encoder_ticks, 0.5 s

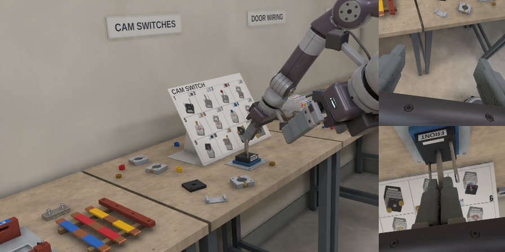R joints 8 85 2 55 -84 7 94, 692 -300 101, 56 -20 -80, 33 94 0, 7. L joints 40 14 50 107 93 54 9, 407 247 289, 61 -53 -58, -67 -75 -2, 94. Torso joints 919. Base. Camera 326 878 466, 43 -87 -25, -90 -43 -8
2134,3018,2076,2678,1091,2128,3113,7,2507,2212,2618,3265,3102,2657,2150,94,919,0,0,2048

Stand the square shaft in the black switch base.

2134,3026,2071,2675,1096,2128,3108,0,2507,2212,2618,3265,3102,2657,2150,94,919,0,0,2048
